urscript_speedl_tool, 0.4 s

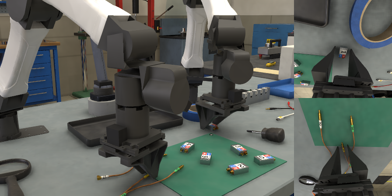R 4 284 538, 0 100 1, 77 1 -64, 25. L 168 285 807, 0 100 3, 83 -2 56, 43. Camera 298, 0 25 97, 100 0 0

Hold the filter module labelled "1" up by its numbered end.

speedl(in_tool([0.000, 0.005, 0.000, -0.02, 0.00, 0.01]), a=5) # right
rq_move(214) # right
speedl(in_tool([0.000, -0.001, 0.001, 0.01, 0.00, 0.00]), a=5) # left
rq_move(223) # left
